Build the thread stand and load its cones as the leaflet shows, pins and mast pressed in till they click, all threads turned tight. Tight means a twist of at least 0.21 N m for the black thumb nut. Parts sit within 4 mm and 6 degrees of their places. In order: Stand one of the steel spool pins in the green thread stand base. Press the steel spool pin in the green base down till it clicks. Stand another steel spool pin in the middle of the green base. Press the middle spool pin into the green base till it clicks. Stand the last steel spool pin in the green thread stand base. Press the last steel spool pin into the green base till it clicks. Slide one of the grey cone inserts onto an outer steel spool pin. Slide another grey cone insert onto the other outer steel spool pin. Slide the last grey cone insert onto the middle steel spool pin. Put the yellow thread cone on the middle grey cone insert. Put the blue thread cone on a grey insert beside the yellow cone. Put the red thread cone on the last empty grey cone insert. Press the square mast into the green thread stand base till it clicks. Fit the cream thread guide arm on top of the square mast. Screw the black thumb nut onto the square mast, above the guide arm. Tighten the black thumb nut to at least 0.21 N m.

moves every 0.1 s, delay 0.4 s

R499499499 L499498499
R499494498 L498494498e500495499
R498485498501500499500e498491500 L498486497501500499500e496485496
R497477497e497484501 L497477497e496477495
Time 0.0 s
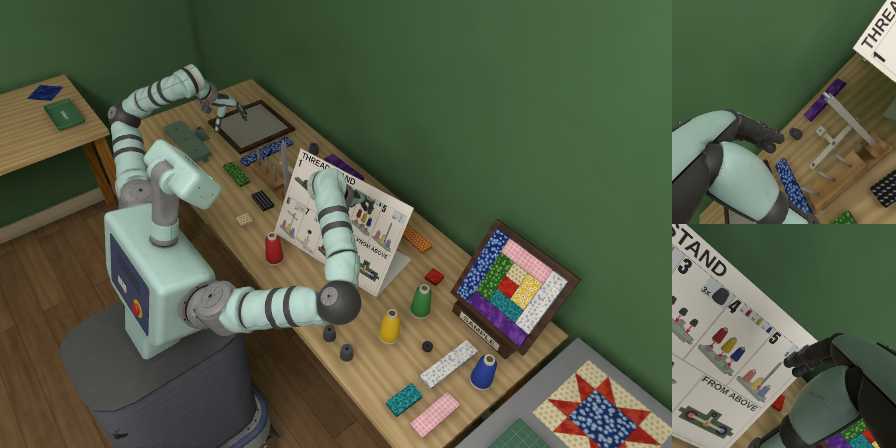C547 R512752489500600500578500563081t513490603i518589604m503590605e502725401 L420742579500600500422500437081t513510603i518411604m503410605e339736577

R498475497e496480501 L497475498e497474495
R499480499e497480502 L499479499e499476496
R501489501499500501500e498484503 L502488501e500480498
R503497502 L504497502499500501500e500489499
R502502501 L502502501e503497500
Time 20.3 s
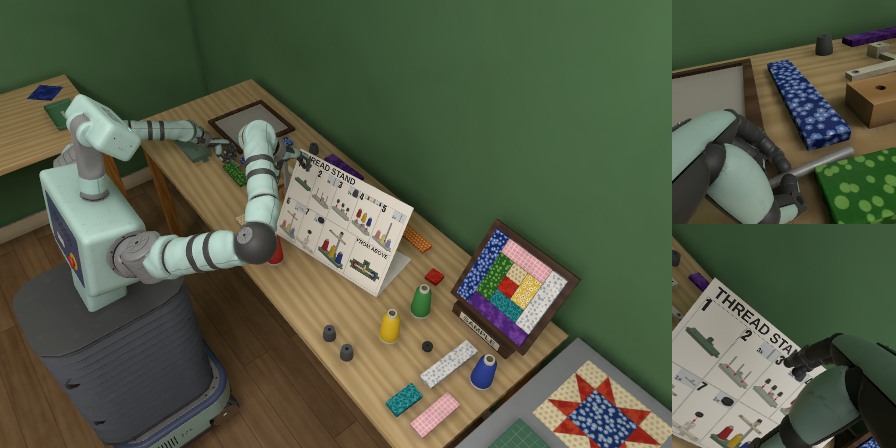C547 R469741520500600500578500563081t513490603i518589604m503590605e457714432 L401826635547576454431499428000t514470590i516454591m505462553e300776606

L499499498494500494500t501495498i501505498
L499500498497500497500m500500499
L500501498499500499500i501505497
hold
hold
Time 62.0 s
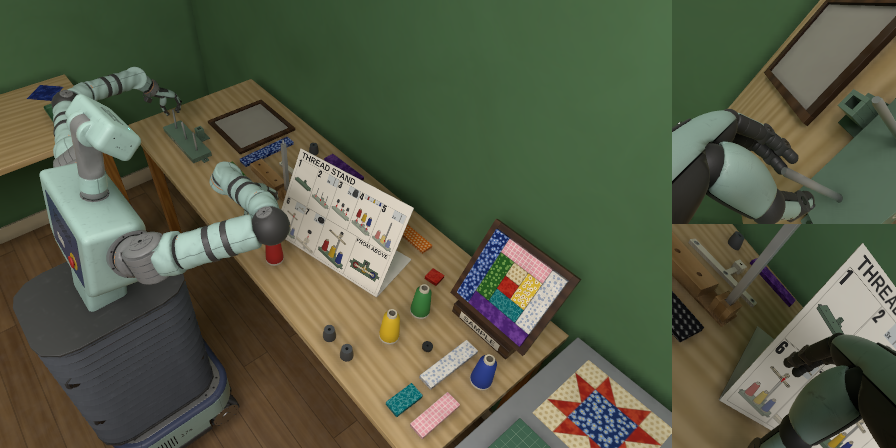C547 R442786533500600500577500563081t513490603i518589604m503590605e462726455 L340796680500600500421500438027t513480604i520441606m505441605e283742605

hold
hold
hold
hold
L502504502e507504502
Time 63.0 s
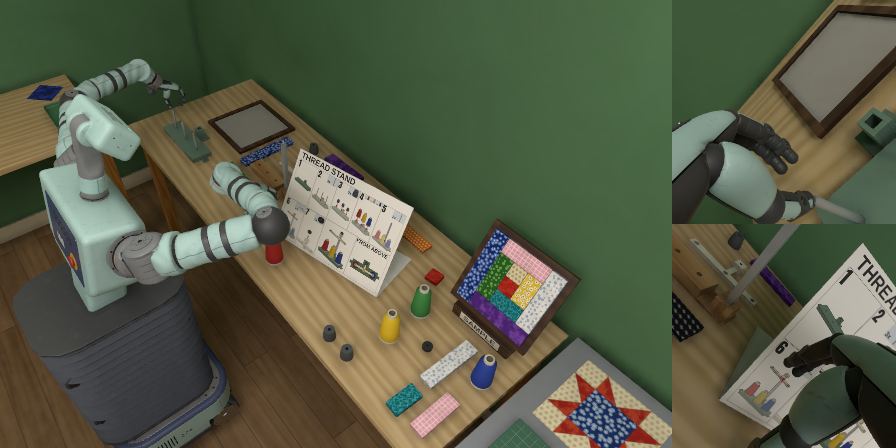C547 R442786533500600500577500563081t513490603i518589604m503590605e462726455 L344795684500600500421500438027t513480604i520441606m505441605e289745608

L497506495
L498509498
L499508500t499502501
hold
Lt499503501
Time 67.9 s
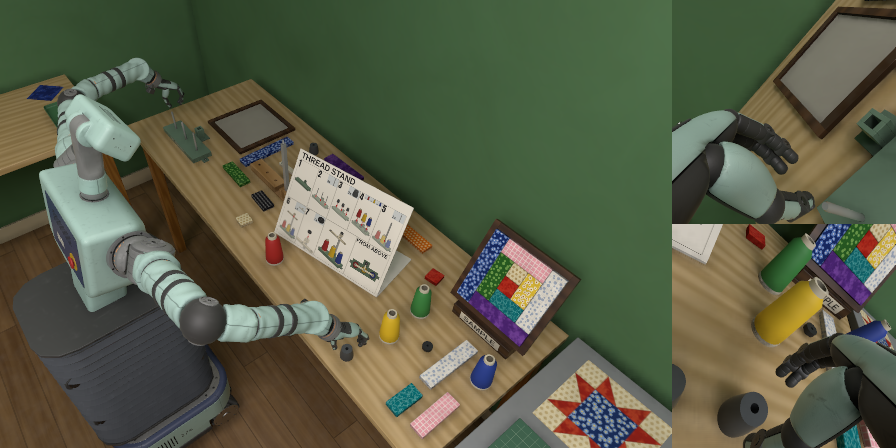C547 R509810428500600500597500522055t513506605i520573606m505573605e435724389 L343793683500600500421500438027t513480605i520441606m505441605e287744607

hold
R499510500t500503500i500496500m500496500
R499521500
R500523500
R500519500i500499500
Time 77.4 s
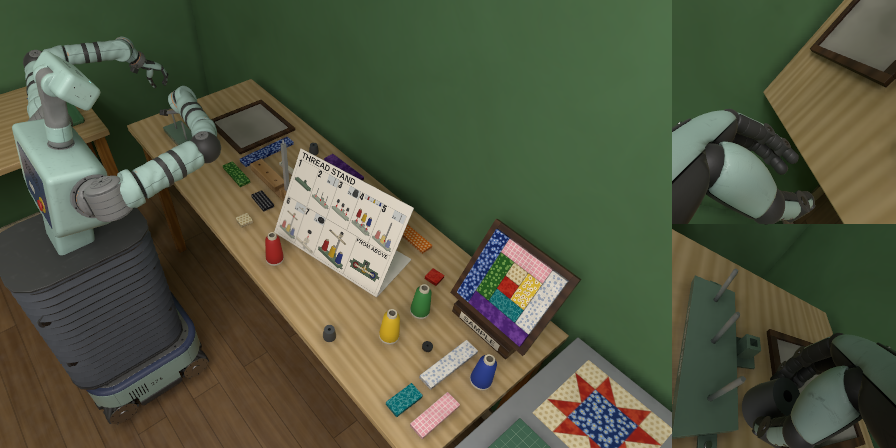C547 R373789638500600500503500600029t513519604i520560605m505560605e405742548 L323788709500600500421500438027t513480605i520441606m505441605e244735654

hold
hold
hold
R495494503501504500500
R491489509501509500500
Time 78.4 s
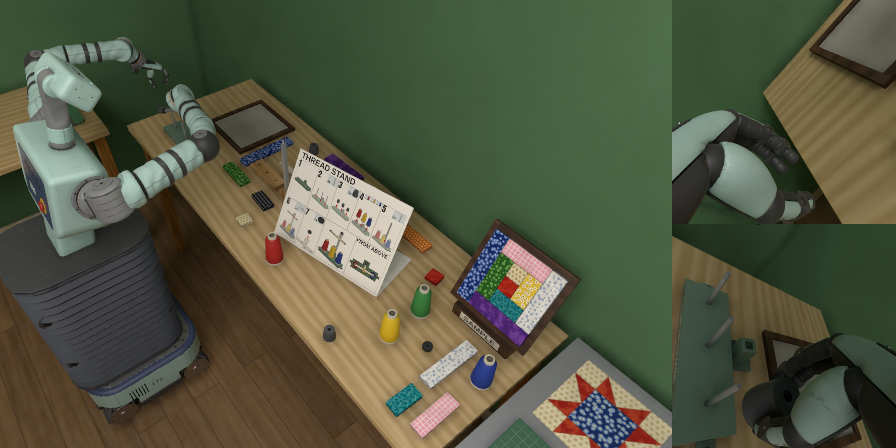C547 R370786641500600500512500599029t513519604i520560605m505560605e400739552 L323788710500600500421500438027t513480605i520441606m505441605e244735654

R500501499
hold
hold
hold
hold
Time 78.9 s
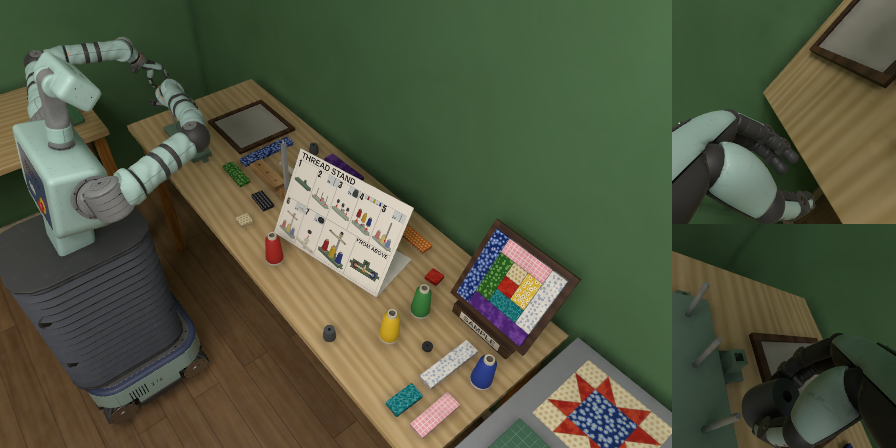C547 R367786645501600501525499597028t513519604i520559605m506559605e396738555 L323788710500600500421500438027t513480605i520441606m505441605e244735654

R500507499
R500516499
R499517499
R499513499
R500508498
R500506498
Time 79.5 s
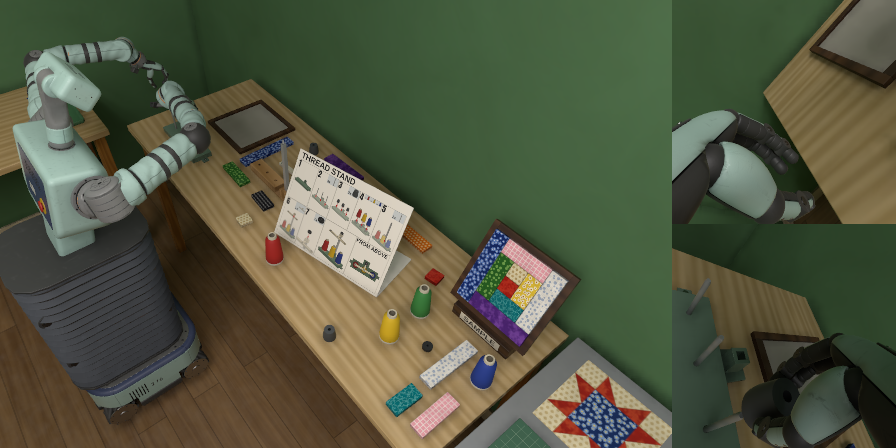C547 R367790645501600501525499597028t513518604i520559605m506559605e396740556 L323788710500600500421500438027t513480605i520441606m505441605e244735654

R500505498
R500503498
R499501498t502515497
hold
hold
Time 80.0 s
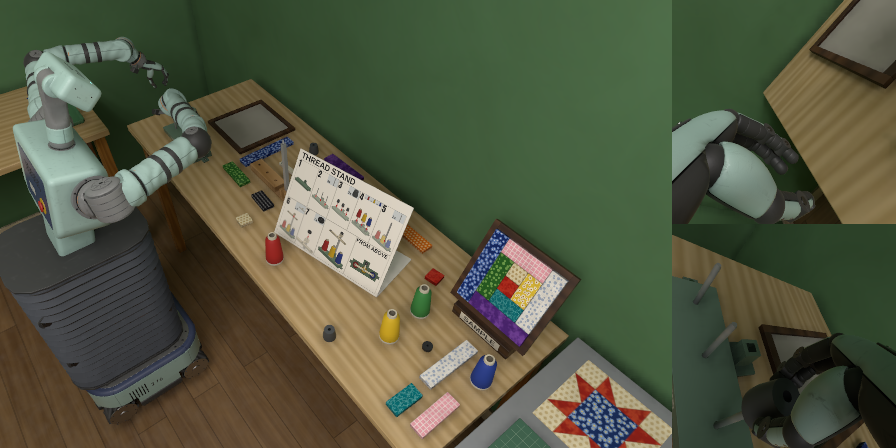C547 R367795645501600501525498597028t513518604i520559605m506559605e396744556 L323788710500600500421500438027t513480605i520441606m505441605e244735654

R500498499
hold
R500500498
R500507498
R500515498e498507502
R499521498e497509502
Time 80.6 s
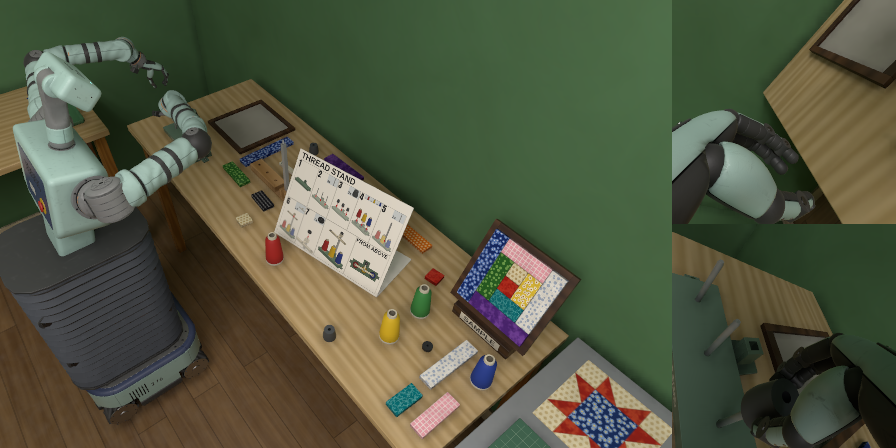C547 R366796646501600502525498597029t514518605i520559605m506558605e396744556 L323788710500600500421500438027t513480605i520441606m505441605e244735654

R500523499
R500523499
R500523498
R500520498
R500515498
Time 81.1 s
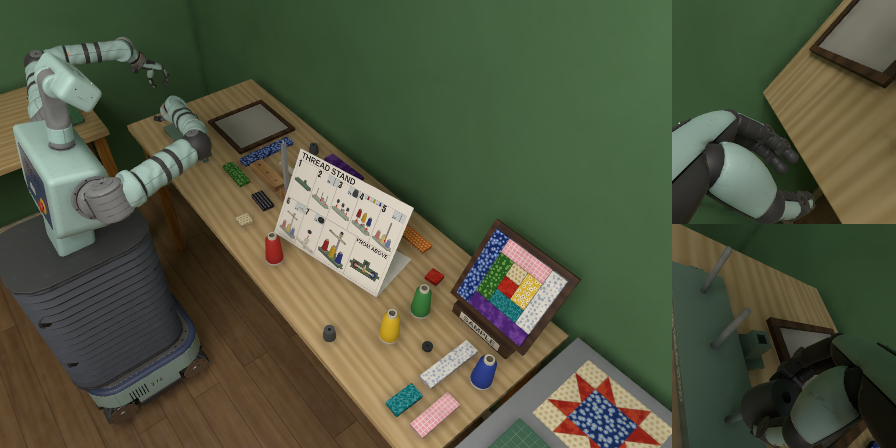C547 R366804645500600501525498597029t514518605i520559605m506558605e395748557 L323788710500600500421500438027t513480605i520441606m505441605e244735654

R500507498
R500501498
hold
hold
Rt500509499i499496499m500496499
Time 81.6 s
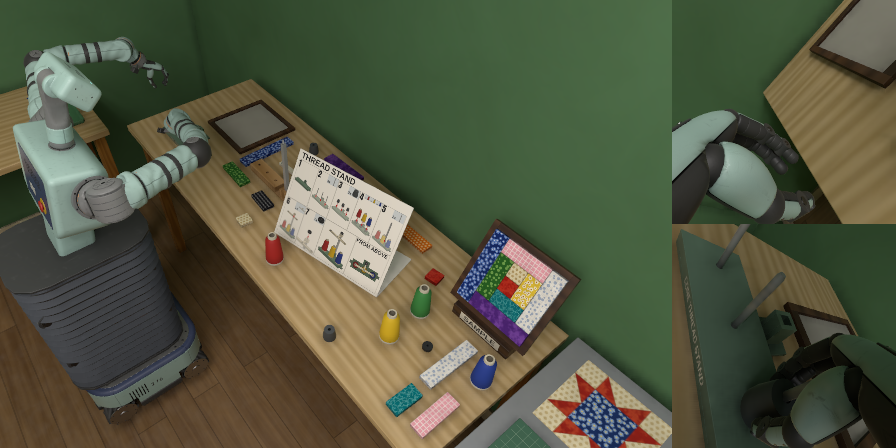C547 R366815645501600502525498597029t514518605i520559605m506558605e394754557 L323788710500600500421500438027t513480605i520441606m505441605e244735654

R500498498t500501500i500499500m500499500
Rt500499500i500501500m500501500
R500497498t500499500i500502500m500502500
R500496498t500498500i500502500m500502500
R500494499t500497500i500503500m500503500
R500485499t500492500i500508500m500508500
R500473498501501501500t499491500i500511500m500511500
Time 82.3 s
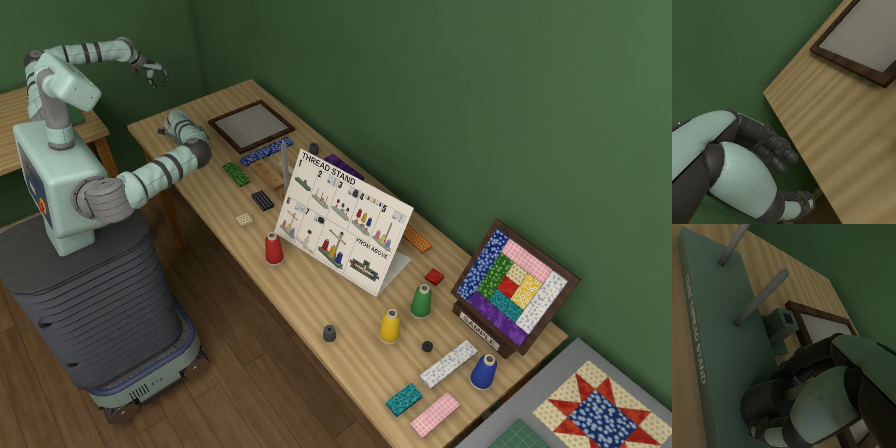C547 R366815645501600501525498597032t514516605i520560605m506560605e394754557 L323788710500600500421500438027t513480605i520441606m505441605e244736654

R500460498501504501500
R500451498500506500500m500505500
R502447496499508500500e498468500
R504450490499509500500e502471495
R515467474500510500500
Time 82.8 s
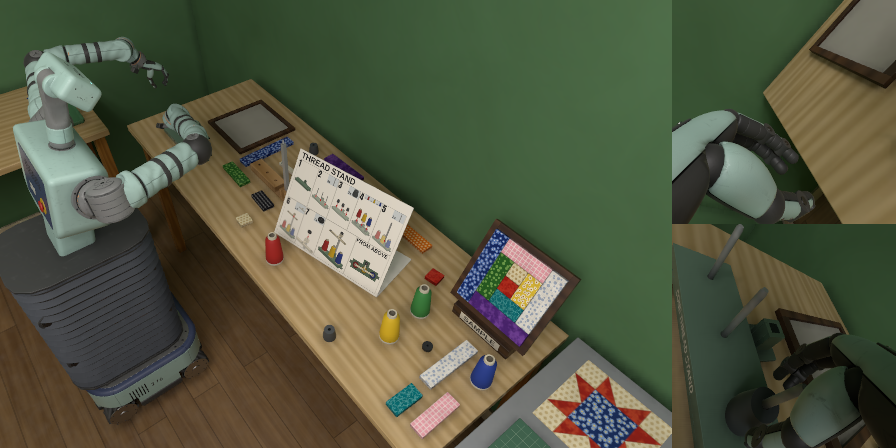C547 R367804645500600502527498596051t513507605i520571606m506571605e395747556 L323788710500600500421500438027t513480605i520441606m505441605e244735654

R525486460500510500500
R530496453500509500500
R530499452499509500500
R530500453499509500500e526496465
R529500453499509500500e524498463
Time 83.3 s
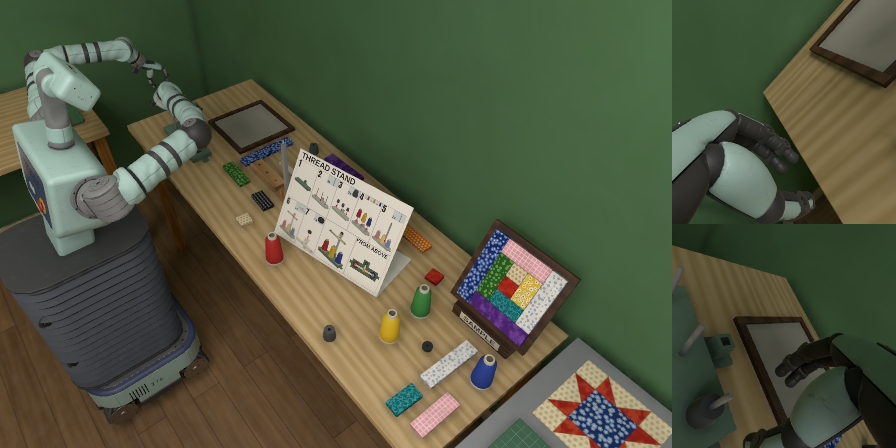C547 R373784636500600502543498590055t513506605i520573605m506572605e402732549 L323788710500600500421500438027t513480605i520441606m505441605e244735654

R529500452499509500500
R530500452499509500500
R530500452499509500500
R530500452499509500500
R530500453499509500500
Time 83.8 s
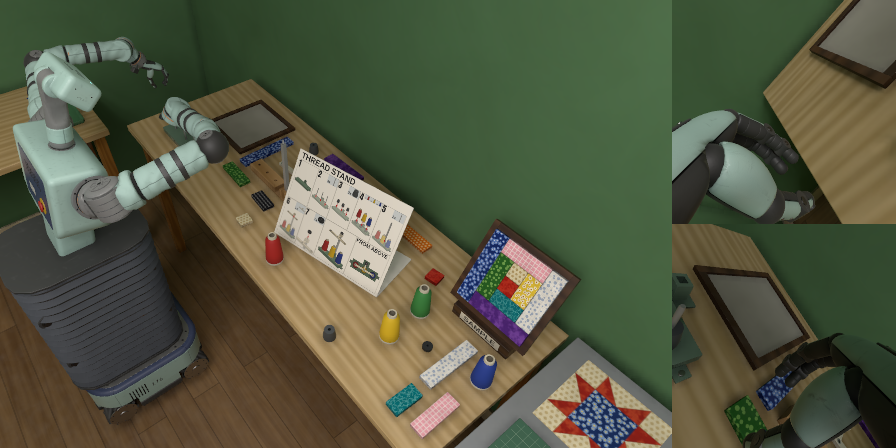C547 R389784610501600503558498582055t513506605i520573605m506572605e416728528 L323788710500600500421500438027t513480605i520441606m505441605e244735654

R530500453499509501500
R529500453499509501500
R529500452499510500500
R530500452499510500500
R528500456499508500500
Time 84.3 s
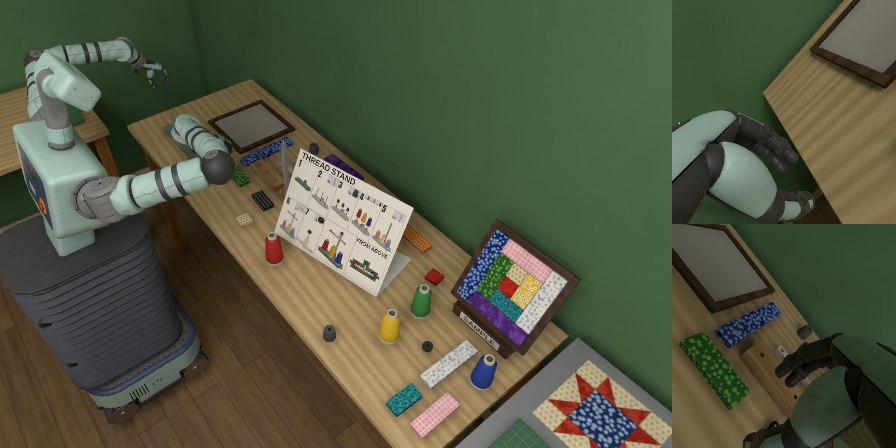C547 R405784585500600502571498571055t513506605i520573605m506572605e423726502 L323788710500600500421500438027t513480605i520441606m505441605e244735654

R517500472499505500500
hold
R500499499
hold
hold
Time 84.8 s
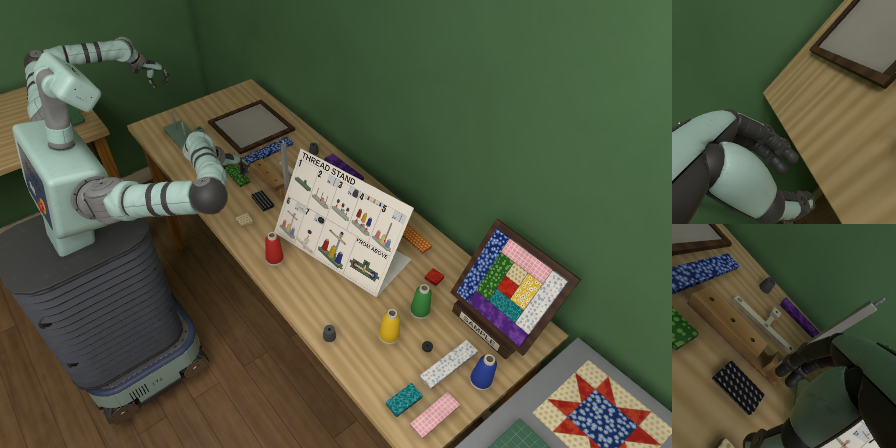C547 R419784563500600502581499559055t513506605i520573605m506572605e421725478 L323788709500600500421500438027t513480605i520441606m505441605e244735654

hold
R512499478500504500500
R525499459500508500500
R530498452500509500500
R529498453500509500500
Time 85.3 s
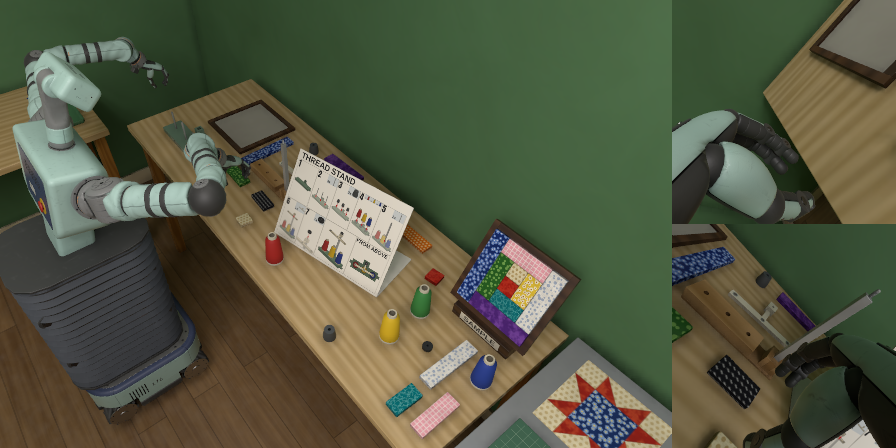C547 R419784563500600501581499559055t513506605i520573605m506572605e421725478 L323788710500600500421500438027t513480605i520441606m505441605e244735654

R529499454500509500500
R529500454499509500500
R529501454499509500500
R529503454500509500500
R529506454500509499500
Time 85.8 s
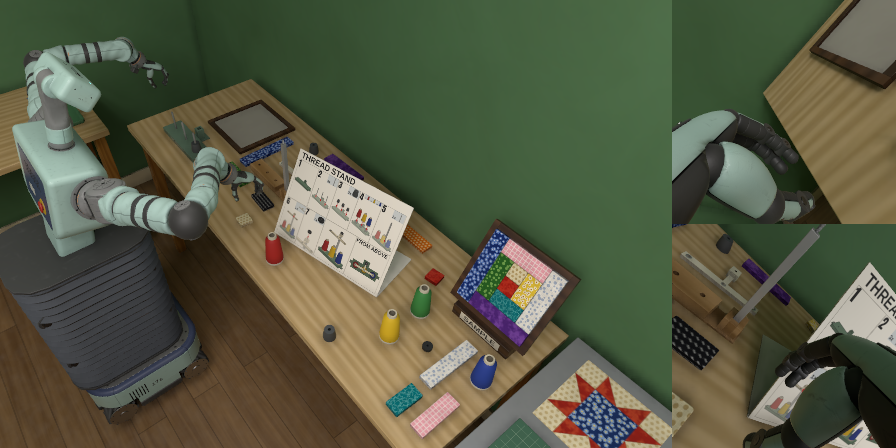C547 R434784540500600502589499545055t513506605i520573605m506572605e410725455 L323788709500600500421500438027t513480605i520441606m505441605e244736654

R528508454499509499500
R528510455499509500500
R528511456500509500500
R528512455500509500500
R527512455499510500500
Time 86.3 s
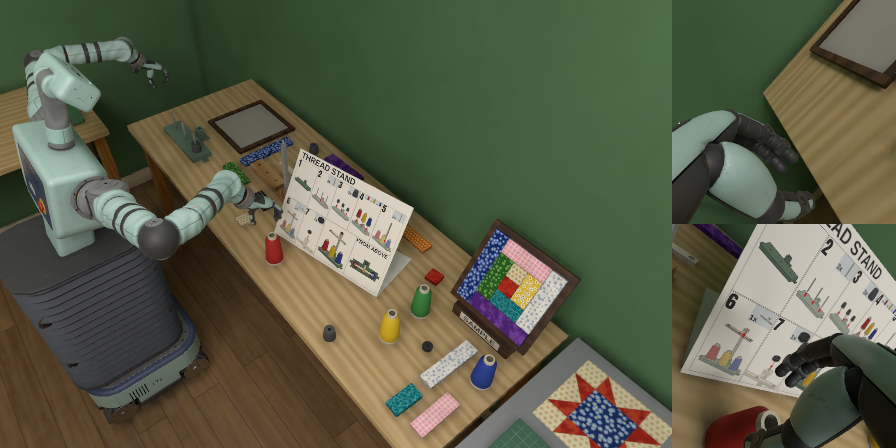C547 R449787517500600501595499532055t513506605i520573605m506572605e400724443 L323788709500600500421500438027t513480605i520441606m505441605e244736654

R527512456499510499500e498504497
R528512456500509499500
R528512456500509500500
R528512455499509500500
R528512456499509499500
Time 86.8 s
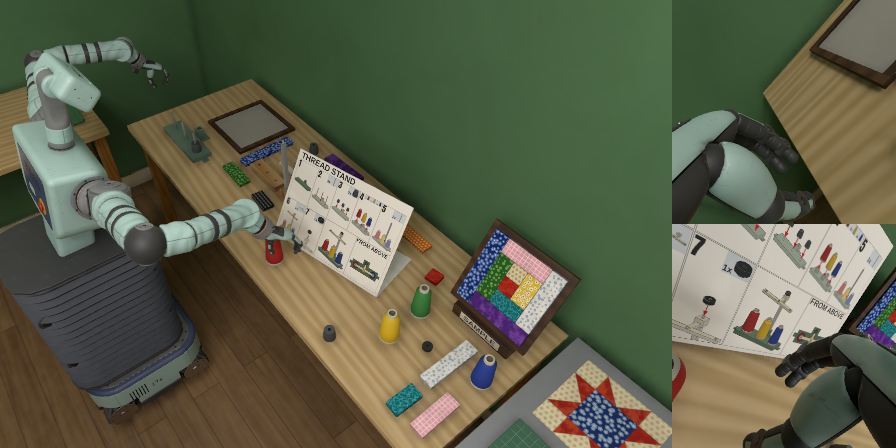C547 R466795490500600500599500512055t513506605i520573605m506572605e394724438 L323788709500600500421500438027t513480605i520441606m505441605e244736654

R527512456500509499500
R527512456500509499500
R528512457499509500500
R526511459499509500500
R523510464500508499500
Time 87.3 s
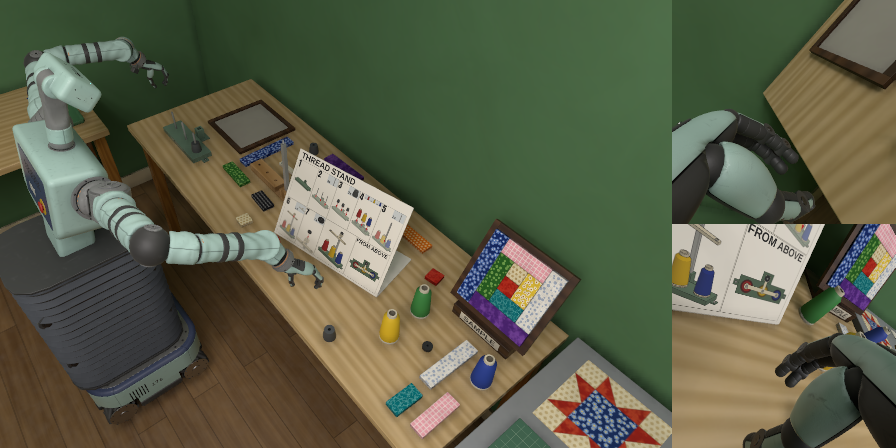C547 R482802466500600501600500496055t513506605i520573605m506572605e397725440 L323788709500600500421500438027t513480605i520441606m505441605e244736654

R518508472500506499500
R512505482
R506502491499502500500
hold
R499498500500500499500
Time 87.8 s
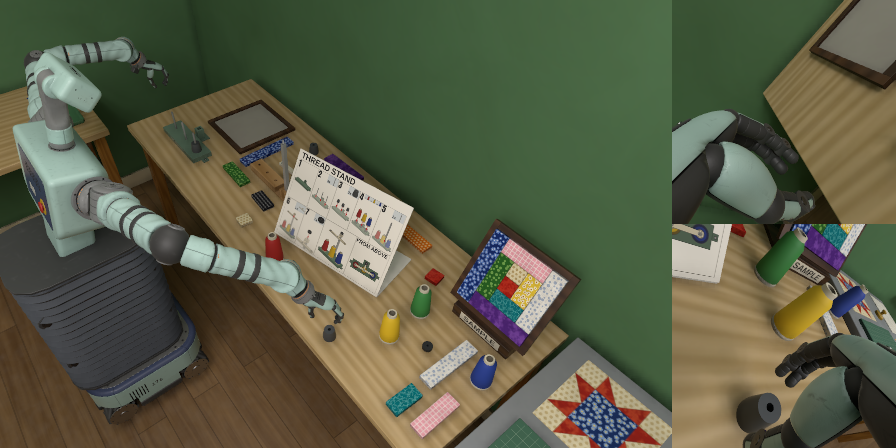C547 R495809445500600501598500481055t513506605i520573605m506572605e406732446 L323788709500600500421500438027t513480605i520441606m505441605e244736654

hold
hold
hold
hold
R499499501
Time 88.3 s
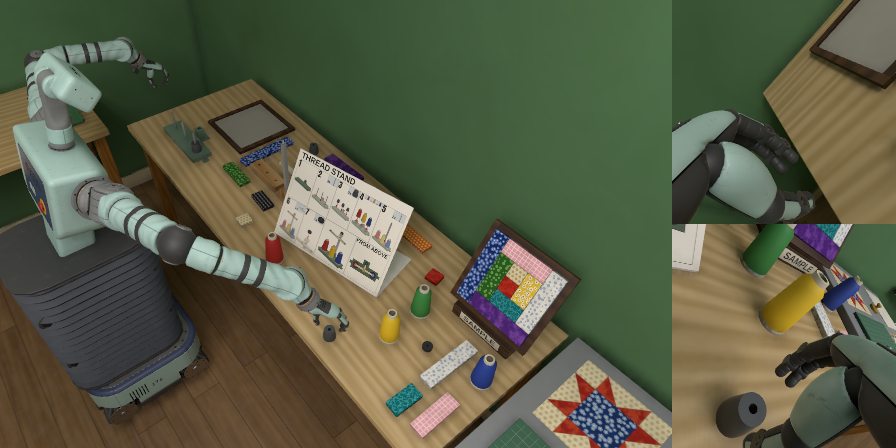C547 R497809443500600500598500479055t513506605i520573605m506572605e407733447 L323788709500600500421500438027t513480605i520441606m505441605e244736654

R498499502
hold
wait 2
R499510500t500504500i500496500m500497500
R499521501i499498500m500498500
R499523501t500501500e511511510
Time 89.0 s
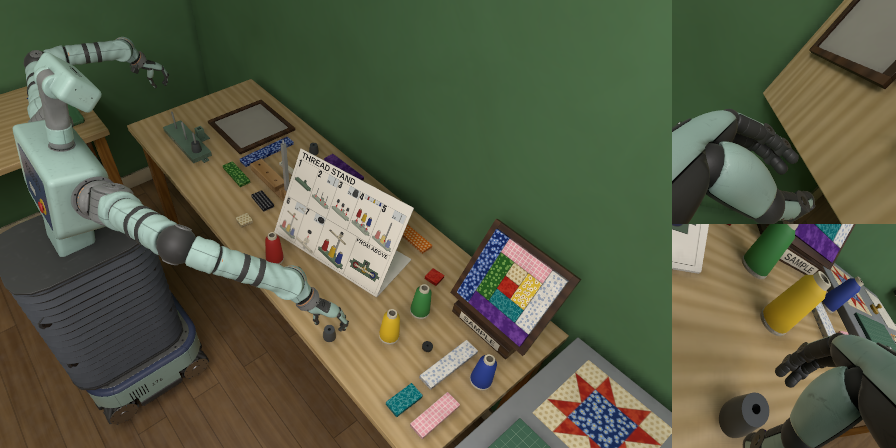C547 R496810443500600500598500479055t513506605i520573605m506572605e407733447 L323788709500600500421500438027t513480605i520441606m505441605e244736654

R499519500t500501500i500499500m500499500
R499509500t500507499i500495499m500495499
Rt500501500i500499500m500499500
Rt500508499i500496500m500496499
R499499499t500498500i500501500m500501500
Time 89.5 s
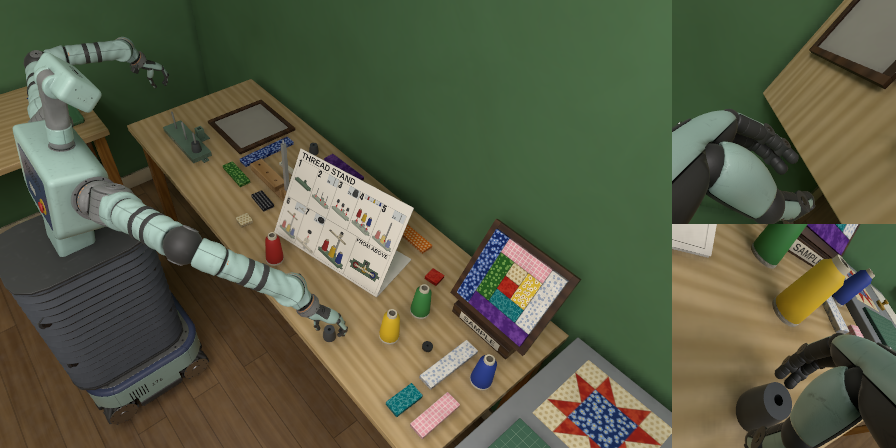C547 R496819444500600500598500479050t513508605i520571605m506570605e410737450 L323788709500600500421500438027t513480605i520441606m505441605e244736654

Ri500501500
hold
R499498500t500503500i500497500m500498500
Rt500505500i500495500m500496500
Ri500495500m500496500
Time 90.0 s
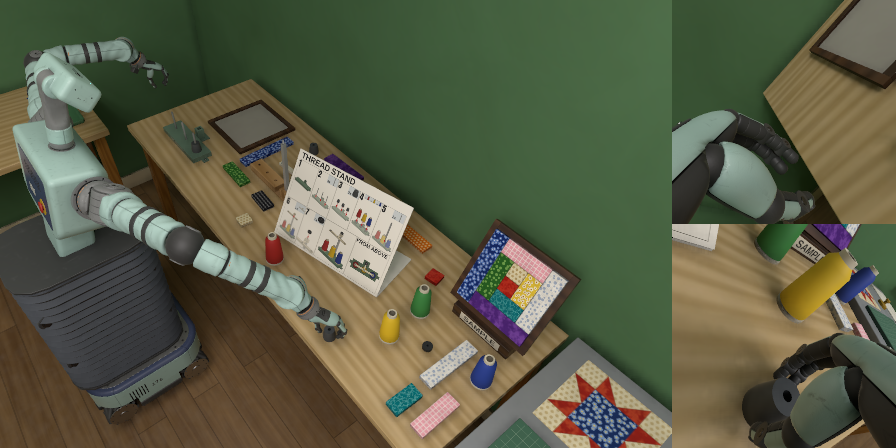C547 R496820443500600500598500479044t513512604i520568605m506568605e411738450 L323788709500600500421500438027t513480605i520441606m505441605e244736654

Rt500504500i500495500m500496500
Rt500504500i500495500m500496500
Rt500504500i500495500m500496500
Rt500501500i500498500m500496500
Rt500499500i500501500m500496501
Rt500504499i500498499m499500500
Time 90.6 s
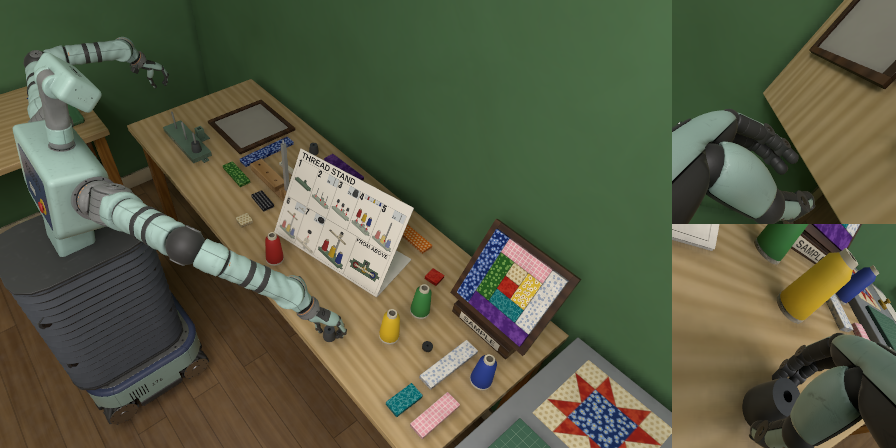C547 R496820444500600500598500479034t513516604i520562605m506563605e411737450 L323788709500600500421500438027t513480605i520441606m505441605e244736654

Rt500511498i500495499m500498499
Rt501514497i499494499m500497498
Rt501510499
Rt501510498i499494499m500495499
hold
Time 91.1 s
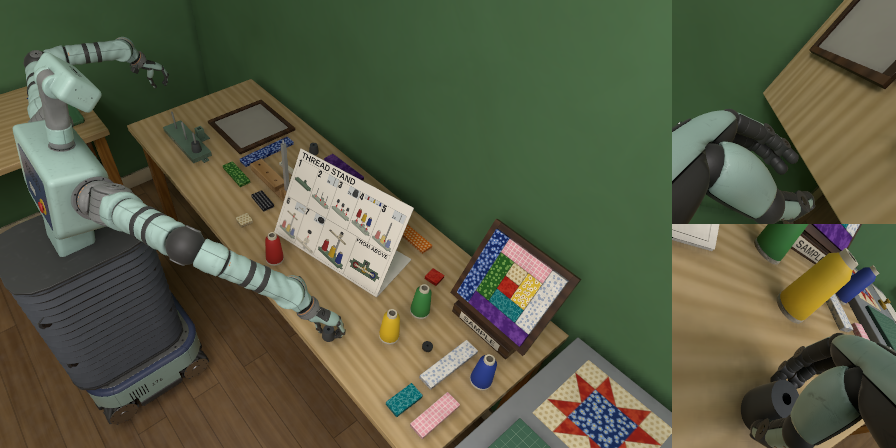C547 R496820444500600500598500479031t513517604i520560605m505561605e411737450 L323788709500600500421500438027t513480605i520441606m505441605e244736654

Rt501511498
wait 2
R498487501
R495476505500499500500
R486473518500495500500
R477475531500492500500
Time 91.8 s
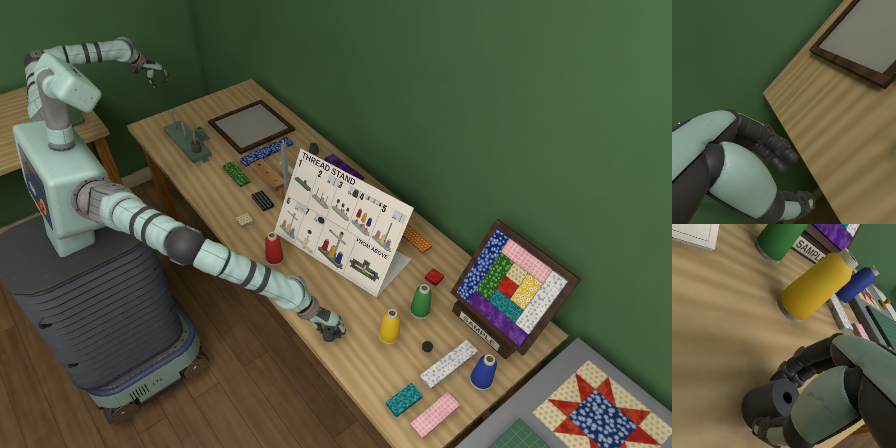C547 R496820444500600500598500479029t513518604i520560605m506560605e411737450 L323788709500600500421500438027t513480605i520441606m505441605e244736654

R472477539500491500500i499493499
R470478542500490501500t502513497m500494498
R470478542501490501500t502515496i499492498
R470479542501490501500m499493498
R469479542501489500500t501517496i499490498m499492498
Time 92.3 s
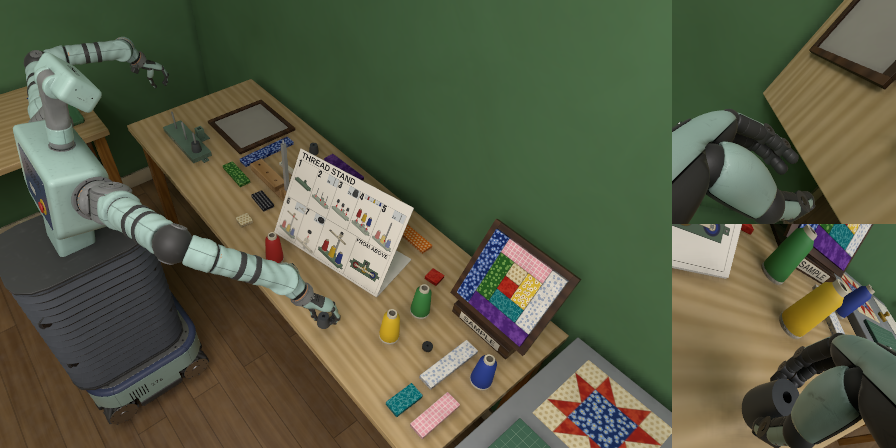C547 R491810451501600500599499486029t513519604i520560605m506560605e404730445 L323788709500600500421500438027t513480605i520441606m505441605e244736654

R469479542500489500500
R469479542500490501500
R470479542501490501500
R470479542501489501500e498501498
R470479542501489501500e501503500
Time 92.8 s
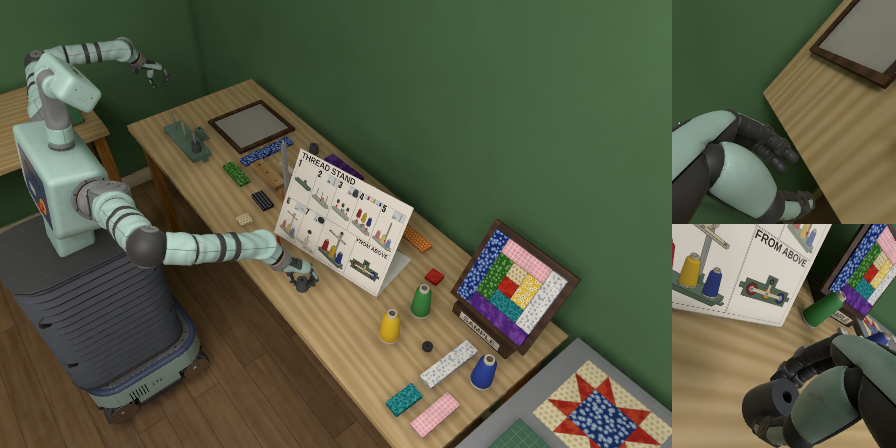C547 R474798476501600499600499506028t513519604i520560605m505560605e392724437 L323788709500600500421500438027t513480605i520441606m505441605e244736654

R469479542500489501500
R469479542500489501500
R470479542501489501500
R470479542501490501500
R470479541500490501500
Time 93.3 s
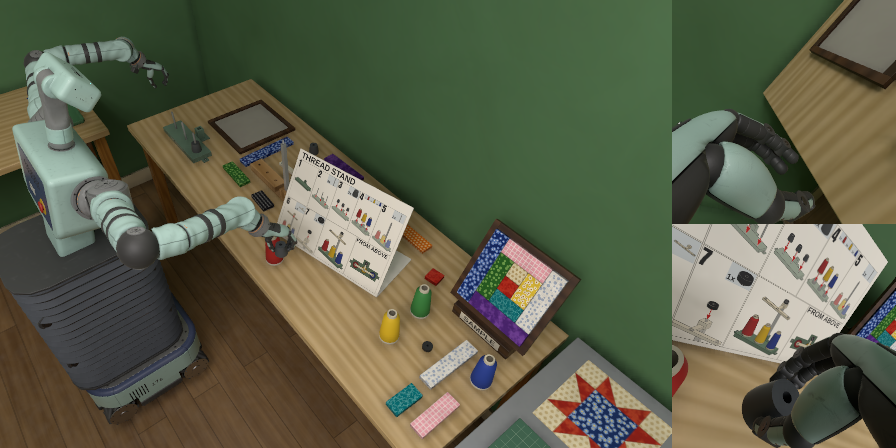C547 R458787499501600500597499525028t513519604i520559605m505559605e391723436 L323788709500600500421500438027t513480605i520441606m505441605e244736654

R470480541500489501500
R469483542501489501500
R469487543501490500500
R469492543500490500500e527497532
R468497543500489501500
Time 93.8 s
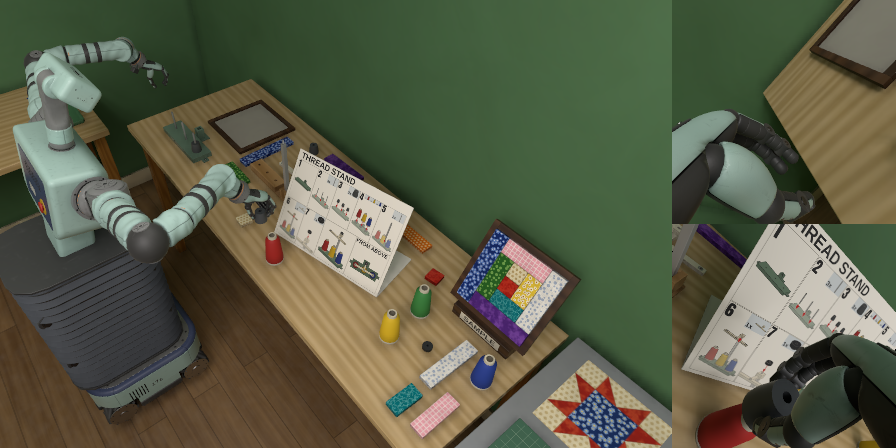C547 R442776522500600499590500544028t513519604i520559605m505559605e398723442 L323788709500600500421500438027t513480605i520441606m505441605e244736654

R468501544501489500500
R468504544501490500500
R469505543500490501500
R469505543500489501500
R468506543501489500500
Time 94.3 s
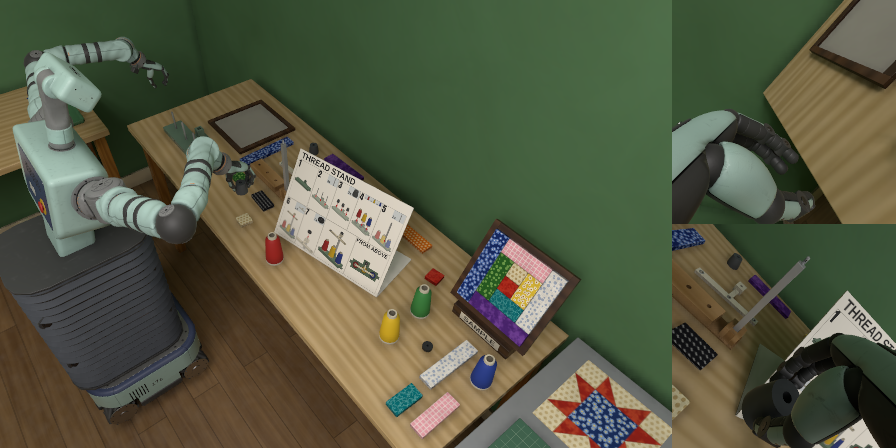C547 R425772546500600499579500561028t513519604i520559605m505559605e412722459 L323788709500600500421500438027t513480605i520441606m505441605e244736654

R468506542501490500500
R469505542501490500500
R469505543501490500500e502502553
R469505543501490500500
R469505543501490500500
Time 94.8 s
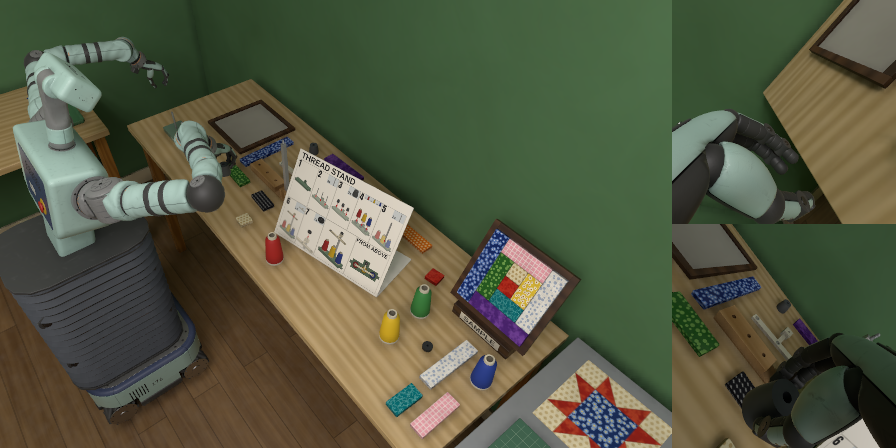C547 R407776571500600499566501575028t513519604i520559605m505559605e422723488 L323788709500600500421500438027t513480605i520441606m505441605e244736654

R470505543501489501500
R470505543501489501500
R470505542501490500500
R470505542501490500500
R472505540502490500500
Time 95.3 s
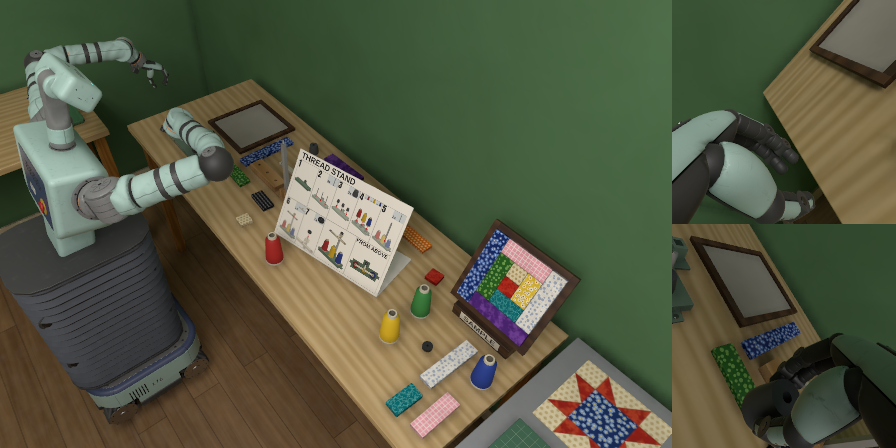C547 R390779595500600499551501586028t513519604i520559605m505559605e420725516 L323788710500600500421500438027t513480605i520441606m505441605e244736654

R475504536502491500500
R481502527501494500500
R488501518501496500500
R495500508
R499498501
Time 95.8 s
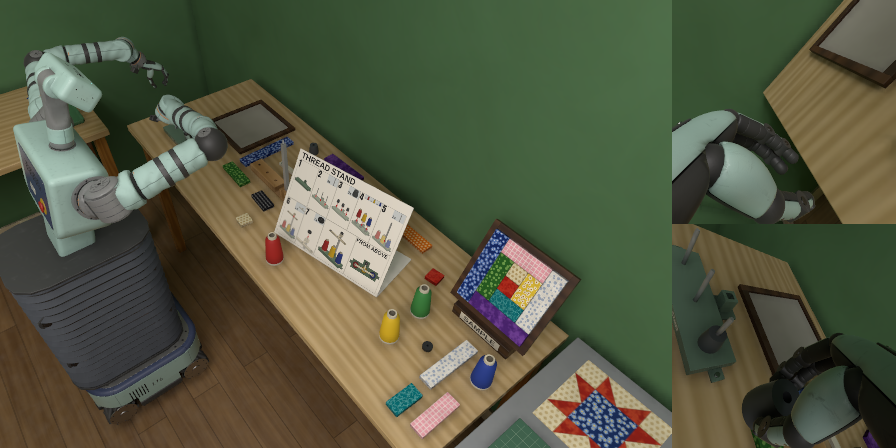C547 R374783619500600499533501594028t513519604i520559605m505559605e410729539 L323788710500600500421500438027t513480605i520441606m505441605e244736654

hold
Rt502516496i498490497m501492497
hold
R500499499
R501499498
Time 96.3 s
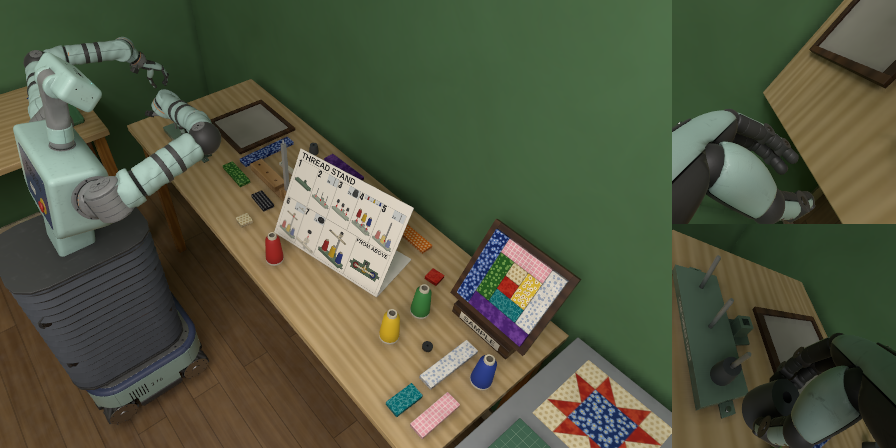C547 R369784626500600500528500596028t513519604i520559605m505559605e407730543 L323788709500600500421500438027t513480605i520441606m505441605e244736654

hold
Rt501512498i499493499m500495499
hold
hold
Rm500495498 B503502504
